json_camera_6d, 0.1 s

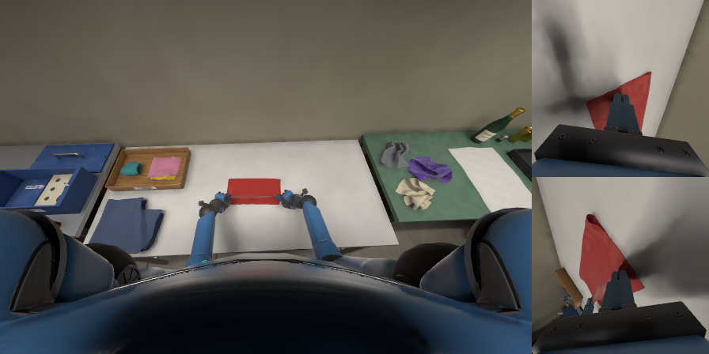R 69 115 994, -56 -2 83, 54 75 38, 2. L -214 108 999, 19 -23 96, 19 -95 -26, 2. Base. Head 0 60. Camera 945, 0 -50 -87
{"right": {"position": [0.069, 0.115, 0.994], "rotation": [0.632, -0.659, 0.408, 0.539, 0.752, 0.379], "gripper": 0.002}, "left": {"position": [-0.214, 0.108, 0.999], "rotation": [-0.962, -0.235, 0.137, 0.194, -0.945, -0.262], "gripper": 0.002}, "base": [0.000, 0.000, 0.000], "head": [-0.002, 1.049]}

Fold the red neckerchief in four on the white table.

{"right": {"position": [0.070, 0.120, 0.992], "rotation": [0.632, -0.659, 0.408, 0.539, 0.752, 0.379], "gripper": 0.000}, "left": {"position": [-0.214, 0.111, 0.999], "rotation": [-0.962, -0.235, 0.137, 0.194, -0.946, -0.261], "gripper": 0.000}, "base": [0.000, 0.000, 0.000], "head": [-0.003, 1.048]}
